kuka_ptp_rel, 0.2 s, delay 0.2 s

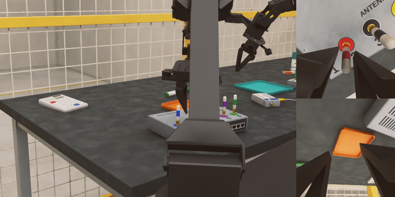R joints 39 8 103 -11 43 17, 442 -196 160, 42 17 -89, -46 89 -5, 36. L joints 49 40 63 0 78 165, 406 73 80, -1 2 -100, -90 -44 0, 19. Camera -217 846 376, 69 -68 -26, -70 -71 2

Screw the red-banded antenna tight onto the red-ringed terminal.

R: GRIP(35.5)
L: PTP_REL {A1 -0.03, A2 0.00, A3 0.00, A4 -0.12, A5 -0.16, A6 -23.91}
L: GRIP(0.0)
